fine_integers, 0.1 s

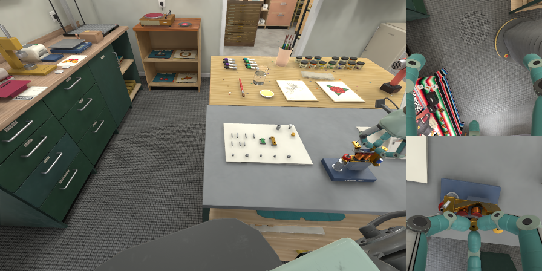R 277 -667 136, 7 -2 -100, -67 -75 -3, 12, tips 0 -15 133, 13 6 133, -11 6 132. L 336 443 398, 0 0 -100, 0 -100 0, 142, tips 0 82 147, 71 -41 147, -71 -41 147. Base. Head -18 45. Camera 100 -26 565, 67 -22 -71, -31 -95 0
27659,-66678,13571,-29277,11192,-1153,1219,0,-1495,13266,1297,598,13279,-1137,641,13183,33575,44266,39771,31413,16,-29,14210,0,8201,14657,7110,-4103,14653,-7108,-4107,14653,0,0,0,-3155,7861

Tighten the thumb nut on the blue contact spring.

27659,-66687,13570,-29283,11189,-1155,1591,0,-1628,13263,1452,771,13277,-1297,816,13183,33577,44248,39777,31407,17,-10,14210,0,8201,14657,7110,-4103,14653,-7108,-4107,14652,11,7,3,-3137,7856
